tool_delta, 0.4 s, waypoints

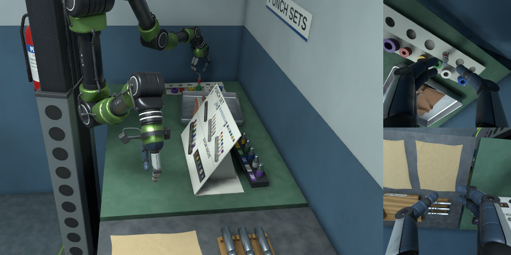R -78 660 842, 0 100 0, -29 0 96, 34, tips 0 -26 146, 12 25 147, -12 25 147. L 88 872 2050, 0 100 0, 82 0 58, 34, tips 0 26 146, 12 -25 146, -12 -26 146. Base. Camera 1798, 2 52 85, 100 -4 0

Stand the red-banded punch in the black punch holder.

R500500500500500500501t500500500i500500500m500500500 L499499541500500500501t500501500i500500500m500500500 B500500500
